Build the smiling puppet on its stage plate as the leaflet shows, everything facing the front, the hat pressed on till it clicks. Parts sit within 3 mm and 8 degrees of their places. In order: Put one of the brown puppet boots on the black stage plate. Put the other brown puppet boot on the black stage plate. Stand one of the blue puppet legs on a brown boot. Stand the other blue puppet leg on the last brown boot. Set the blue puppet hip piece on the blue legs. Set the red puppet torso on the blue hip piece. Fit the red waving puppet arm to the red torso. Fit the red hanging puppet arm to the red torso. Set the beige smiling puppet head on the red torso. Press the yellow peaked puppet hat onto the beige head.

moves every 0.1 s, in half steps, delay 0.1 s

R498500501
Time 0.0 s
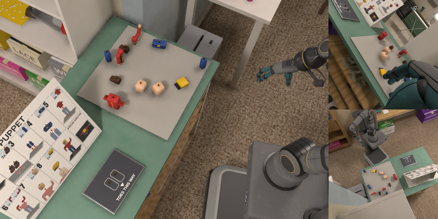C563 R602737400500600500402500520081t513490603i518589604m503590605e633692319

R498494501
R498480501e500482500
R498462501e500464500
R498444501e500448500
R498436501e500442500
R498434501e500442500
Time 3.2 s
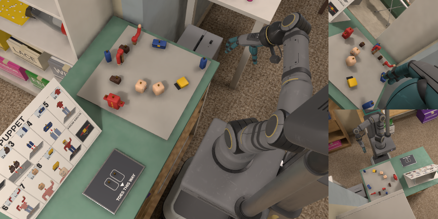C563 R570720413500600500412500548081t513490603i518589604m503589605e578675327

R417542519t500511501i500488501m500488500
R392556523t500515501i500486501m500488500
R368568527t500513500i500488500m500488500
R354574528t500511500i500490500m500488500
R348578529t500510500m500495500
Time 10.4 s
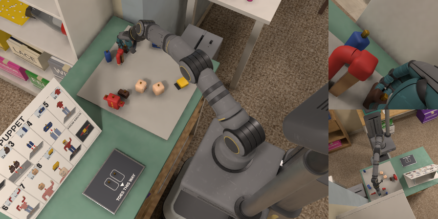C563 R468790473500600500419500559018t513525604i519555604m504557605e532715399

R500410500500490500500t505533483i497477491m500487495
R501380497500478500500t504529487i498481493m499490496
R500364486500460500500t503524490i497485494m499492496
R500360469500442500500t503520493i494489496m499493498
R498384440500430500500t503514495i498492497m500495498
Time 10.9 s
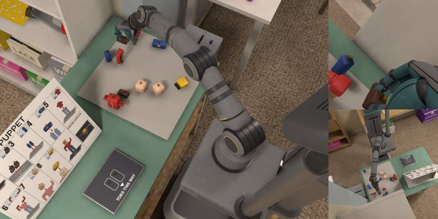C563 R468768471500600500410500544019t512525604i518555605m504556605e536708398

R496418415500422500500t503511497i499492498m500496499
R494456393498420501500t502512496i500491497m500495498
R492484382498418501500t501516495i500488496m500494498
R490502376498418501500t502523491i500483494m500492497
R491514373498418501500t502528488i499481493m500491496
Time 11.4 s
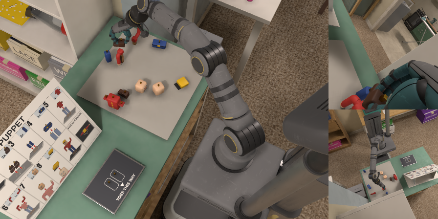C563 R467758452500600500400500492019t514524604i518555605m503556605e541700396

R491518373498418501500t503528488
R491520373498416501500t503529487i498480492m501489496
R491520373499416498500
R491520373499418498500
R491520373499418498500t502527489i502481493m500491497
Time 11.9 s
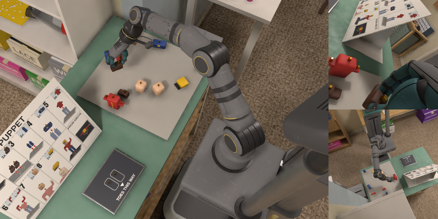C563 R466762427500600500419500441018t514524604i515555605m504555604e540697393

R491520373498418501500t501525490i502482494m500492497
R491520373498418501500t501523491i502484495m500493497
R492522375498418501500t500521493i500487496m500493498
R492520375499418498500t500518494i500488496m500494498
R492520375499418498500t500516495i499490497m500494498
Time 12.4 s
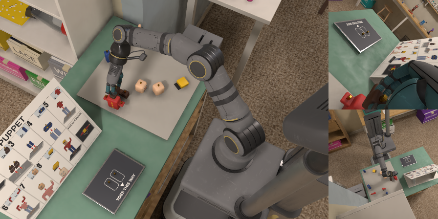C563 R464767400500600500468500405019t512524604i518555605m503556605e535697389

R492518375500420500500t501514496i499491497m500495498
R492518375500420500500
R492520375500420500500t501516495i500489497m500494498
R490520376500420500500t502520493i499488496m500493497
R490520376500420500500t502523492i499486495m500492497
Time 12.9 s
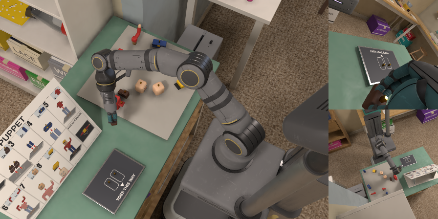C563 R463770378500600500517500402019t512523604i518554605m503555605e527700383

R491518378500420500500
R493518377499418498500
R492520375499420498500
R491522369500422500500
R491524362500428500500t502521492m501493497
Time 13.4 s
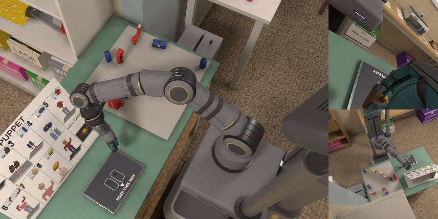C563 R462774353501600500566500425019t512524604i517554605m503555605e516705372

R492526368498442501500t502521493i500487496
R494528381498458501500t502520493i500488496
R496534403498476501500
R496540427501486502500
R498534452t502519494
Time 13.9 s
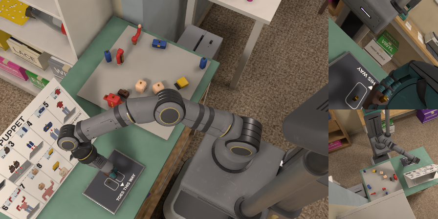C563 R460781330500600500585500447019t512524604i517555605m504555604e509712359

R498522475500498500500
Rm500494498
hold
Ri500489497
R501498502t501518494
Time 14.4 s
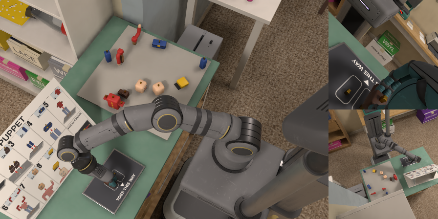C563 R460784327500600500585500448019t513524604i517555605m504555605e508715357

hold
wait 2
R502496503t501517495i499489497
Ri499490497
Rt501516495
Ri500490497
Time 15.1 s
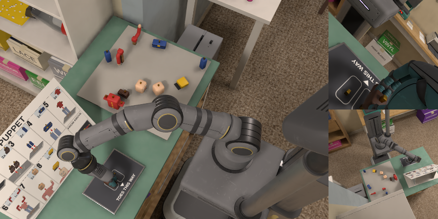C563 R460783327500600500585500448019t512524604i517555605m504556605e508714358

hold
Rt501515496
Rm500494498
R499502503
R500508504502504496500i500491497
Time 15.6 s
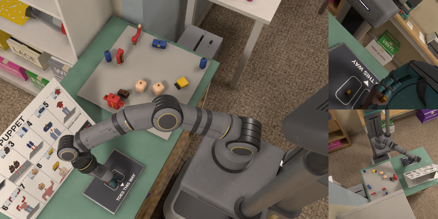C563 R460783327500600500585500448019t512523604i518555605m504555605e508714358

R500514504
R499518503502504496500
R499518503
R499518503
R499516503
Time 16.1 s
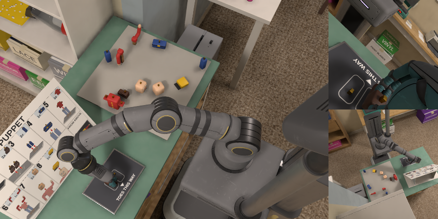C563 R460787328503600501584498446019t512523605i518554605m503555605e507717357

R501516502
R501514502
R501510502
hold
hold
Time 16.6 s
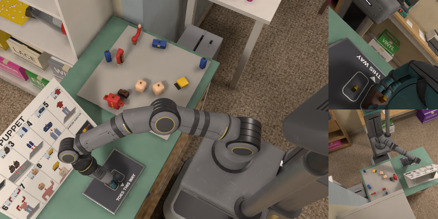C563 R460789328503600501584499446019t512523604i518554605m503555605e507718357

Rt502513496i499493498m500495498
Rt501506498i500497499m500498499
Rt500499500i500501500m500501500
Rt500499500m500501500
Rt500498500i500502500m500502500
Rt500498500i500502500m500502500
Rt500495500i500505500m500505500
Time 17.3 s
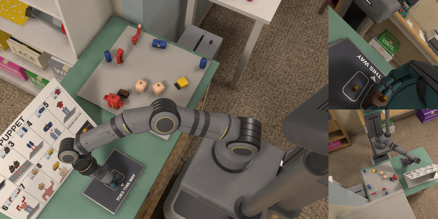C563 R460789328503600501584499446024t512521604i518556605m503558605e507718357

Rt500490500i500512500m500512500
Ri500514500m500514500
Ri499513500m500513500
Ri499509499m500509500
Ri499501500
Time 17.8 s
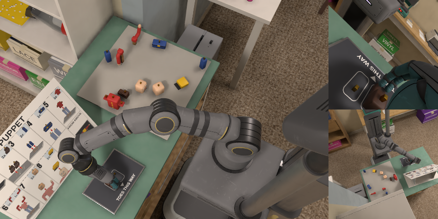C563 R460789328503600501584498446049t512511604i517573605m503573604e507718357

R501498502i500497500m500503501
R501478502499500503500i500495501m500501501
R501452502500502507500m500499501
R504426514501514509500m500495500e530430517
R507410533500530512500m500494500
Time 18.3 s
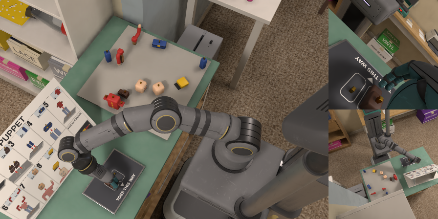C563 R460784328500600501583501445047t512511604i517568606m503573605e509714358

R510422553501550509500m500495500
R512446571500566507500m500497500
R513470577499574503500
R512484580500578500500m500499500
R511490578499580498500
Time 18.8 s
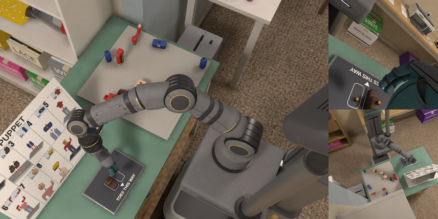C563 R462773342496600503549504413045t512511604i517568606m503568605e519698368

R511494578499582498500
R510496579499582498500
R510496579499582498500
R511494578496580498500
R511494578496580498500
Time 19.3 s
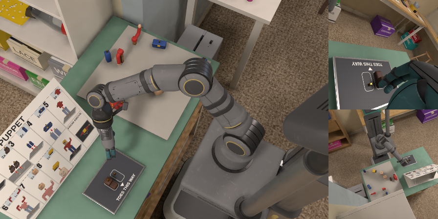C563 R463772355499600503501503400045t512511604i517568606m503568605e530690375

R511496578496580498500
R511496578496580498500
R511496578496580498500
R510496579496582498500
R511496578494580499500
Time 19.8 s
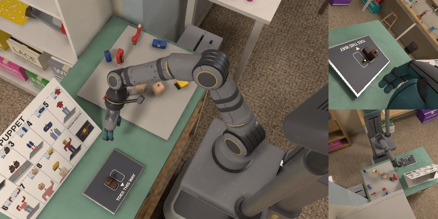C563 R465772370502600500449501414045t512511604i517568606m503568605e540684376

R510496579494582499500
R512494580493580500500
R511494581493580500500
R513496581493580500500
R513496584494580502500
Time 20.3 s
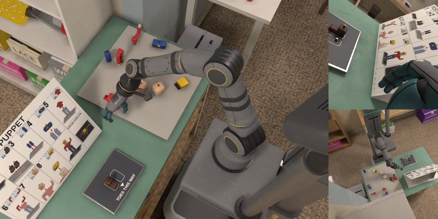C563 R467771386501600495411499454045t512511604i517568606m503568605e546680375

R513496584492580503500
R514496586490580504500
R513494584490580504500
R514494586492580505500
R514498586492578505500
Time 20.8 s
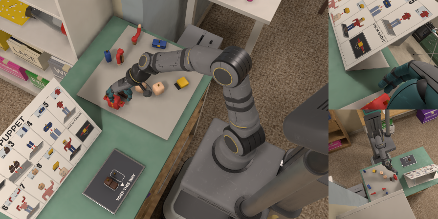C563 R469770404494599489401495512045t512511604i517568606m503568605e550678374

R515500587491576508500
R513518584490568504500
R512536575489558502500
R508552554491540496500
R503560531491522494500
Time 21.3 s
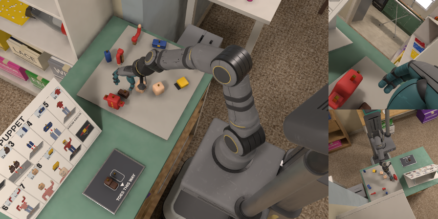C563 R471774417488598486413496549045t512511604i517568606m503568605e549680377

R500548514494510494500
R499530506
hold
R500504500
hold
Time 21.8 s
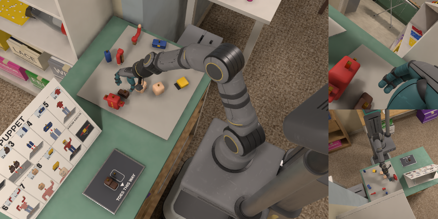C563 R471781419489598484415499553045t512511604i517568606m503568605e546683380

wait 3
R500500500
hold
hold
R500514496497500499500
R497530492
R498540489
R499542491
